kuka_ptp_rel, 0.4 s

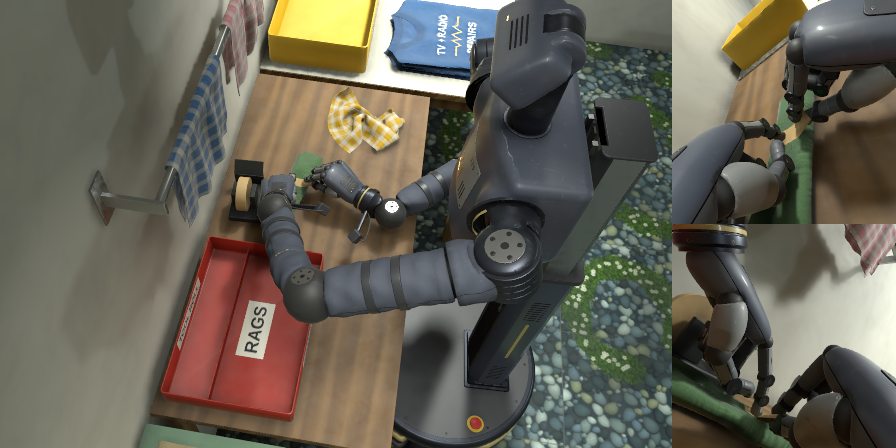R joints -15 13 -38 106 87 68 -85, 438 -182 819, 72 -39 -58, 51 -27 82, 0, tips 14 41 125, 16 52 126, 7 45 62, -10 43 56, -22 42 51. L joints 72 11 -110 76 -74 19 144, 488 -129 790, 2 -19 -98, -10 98 -19, 0, tips 32 -78 94, 29 -112 120, 5 -40 64, -10 -38 59, -22 -37 55. Torso joints 707. Base. Camera 316 765 2099, 3 -54 -84, -99 -10 3

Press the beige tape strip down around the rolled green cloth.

L: SET_index({index_x -1.3, index_y 1.8, index_z 1.5})
